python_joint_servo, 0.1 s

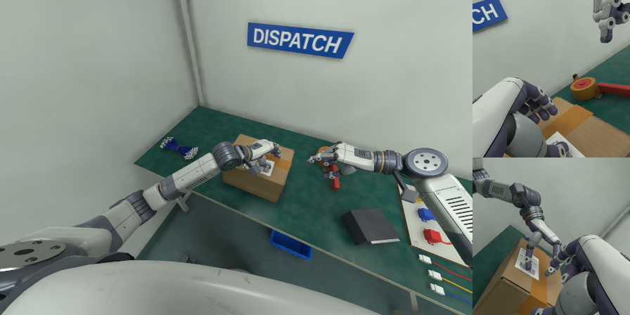R joints 19 55 -15 109 116 -62 -58, 473 -193 249, 13 53 -84, 20 82 54, 41, tips 15 8 124, 15 85 126, 6 44 74, -10 40 66, -21 39 59. L joints 32 24 -49 110 33 -44 26, 534 -56 183, 20 -50 -84, -73 50 -47, 39, tips 15 -18 124, 21 -72 125, 4 -72 125, -13 -74 121, -27 -75 109. Torso joints 757. Base. Camera 125 15 665, 63 12 -77, 19 -98 0
right.servo_j([0.334, 0.960, -0.268, 1.898, 2.024, -1.081, -1.007])
right.gripper.move(0.041)
right.move_thumb(0.015, 0.008, 0.124)
right.move_index(0.015, 0.085, 0.126)
right.move_middle(0.006, 0.044, 0.074)
right.move_ring(-0.010, 0.040, 0.066)
right.move_little(-0.021, 0.039, 0.059)
left.servo_j([0.562, 0.425, -0.849, 1.914, 0.576, -0.761, 0.462])
left.gripper.move(0.039)
left.move_thumb(0.015, -0.018, 0.124)
left.move_index(0.021, -0.072, 0.125)
left.move_middle(0.004, -0.072, 0.125)
left.move_ring(-0.013, -0.074, 0.121)
left.move_little(-0.027, -0.075, 0.109)
torso.move(0.757)
base.move(0.000, 0.000, 0.000)

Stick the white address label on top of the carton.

right.servo_j([0.265, 0.991, -0.184, 1.886, 2.104, -1.110, -1.070])
right.move_thumb(0.016, 0.008, 0.124)
right.move_index(0.015, 0.086, 0.126)
right.move_little(-0.022, 0.039, 0.059)
left.servo_j([0.505, 0.444, -0.843, 1.978, 0.532, -0.769, 0.486])
left.gripper.move(0.044)
left.move_thumb(0.018, -0.013, 0.125)
left.move_index(0.021, -0.071, 0.125)
left.move_ring(-0.013, -0.073, 0.121)
left.move_little(-0.028, -0.075, 0.109)
